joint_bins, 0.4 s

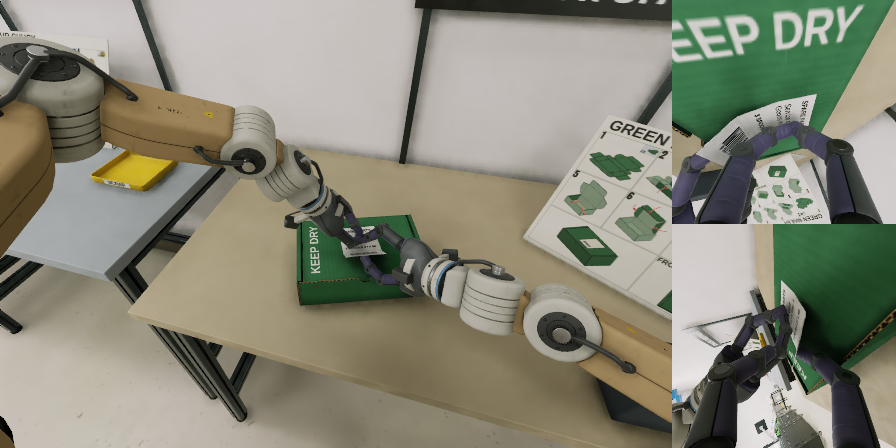R joints 59 15 -80 89 -14 -21 -103, 486 108 916, 47 80 -38, -39 -20 -90, 23, tips 0 -17 146, 0 22 146. L joints 102 29 -120 92 -31 -3 -4, 536 138 890, 41 -40 -82, 87 43 23, 0, tips 0 13 147, 0 3 143. Torso joints 475. Base. Head 20 43. Camera 101 29 1349, 68 25 -69, 34 -94 0

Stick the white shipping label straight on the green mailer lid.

128 129 128 131 128 127 128 40 128 128 128 128 125 129 128 128 128 128 128 128 128 0 128 130 128 128 126 128 128 128 128 128 128 128
